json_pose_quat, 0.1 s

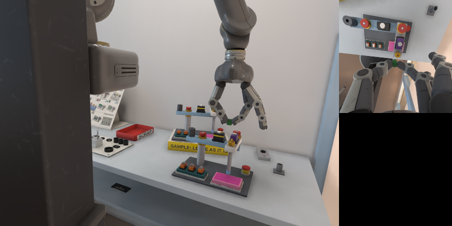R 338 -332 236, 0 -3 -100, -15 -99 3, 9, tips 0 -19 175, 30 94 176, 0 13 177, -30 95 176. Base. Camera -338 -290 385, 95 22 -21, 23 -97 4
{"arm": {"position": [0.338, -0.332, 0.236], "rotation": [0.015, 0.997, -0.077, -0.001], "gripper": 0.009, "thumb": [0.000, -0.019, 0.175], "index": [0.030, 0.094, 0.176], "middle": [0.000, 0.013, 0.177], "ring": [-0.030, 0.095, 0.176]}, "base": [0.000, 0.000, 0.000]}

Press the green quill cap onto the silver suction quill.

{"arm": {"position": [0.336, -0.343, 0.209], "rotation": [0.020, 0.997, -0.076, -0.002], "gripper": 0.001, "thumb": [0.000, 0.000, 0.167], "index": [0.030, 0.095, 0.176], "middle": [0.000, -0.017, 0.162]}}
